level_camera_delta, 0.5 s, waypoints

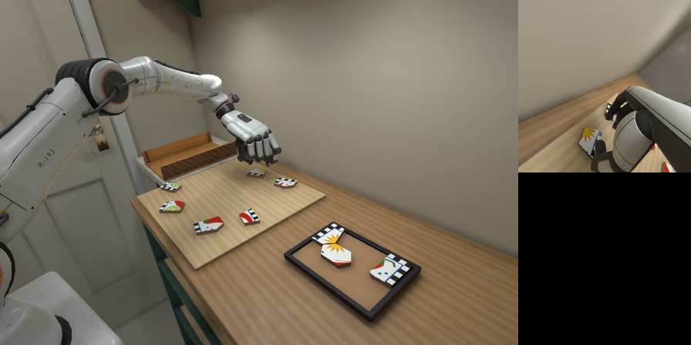R -45 401 884, 4 100 -2, 85 -4 -52, 31, tips 23 30 158, 23 103 159, 9 62 105, -14 57 94, -30 55 84. Base. Camera 455, -5 44 90, 99 11 0

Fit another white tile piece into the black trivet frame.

R490517522501499500501t500500500i500500500m500500500r500500500l500500500 B500500500
